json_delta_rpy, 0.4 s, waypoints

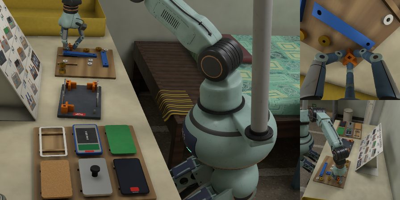R 415 -492 33, 0 0 -100, 100 0 0, 21, tips 0 -19 146, 16 8 146, -16 9 146. Base. Camera 607 1414 837, -25 -85 -47, -97 23 11

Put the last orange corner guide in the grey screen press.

{"arm": {"position": {"x": -2.2, "y": 33.7, "z": 44.3}, "rotation": {"roll": -0.1, "pitch": -0.1, "yaw": 0.5}, "grip": 0.04, "thumb": {"thumb_x": 0.0, "thumb_y": 10.6, "thumb_z": -4.7}, "index": {"index_x": -15.5, "index_y": -8.2, "index_z": -8.1}, "middle": {"middle_x": 16.3, "middle_y": -9.3, "middle_z": -8.8}}, "base": {"forward": 0.0, "left": -0.1, "turn_left": 0.0}}
